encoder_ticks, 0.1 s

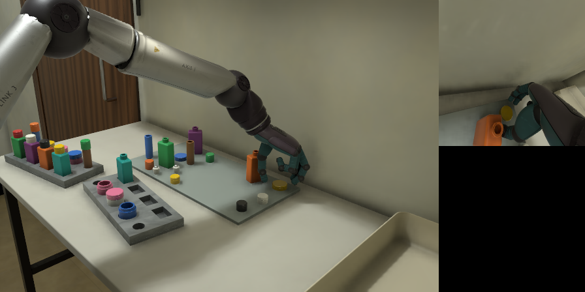R joints -5 52 -21 64 -13 39 52, 733 -139 35, 0 0 -100, 66 -75 0, 51, tips 16 13 124, 24 80 125, 6 79 125, -10 40 66, -22 39 60. Torso joints 632. Base. Camera 32 -572 430, 70 61 -37, 66 -75 1
1994,2636,1808,2779,1900,2488,2642,51,16,13,124,24,80,125,6,79,125,-10,40,66,-22,39,60,632,0,0,2048

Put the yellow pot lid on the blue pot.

1995,2645,1807,2779,1900,2478,2646,36,15,25,124,24,68,125,6,67,125,-10,40,66,-21,39,60,632,0,0,2048
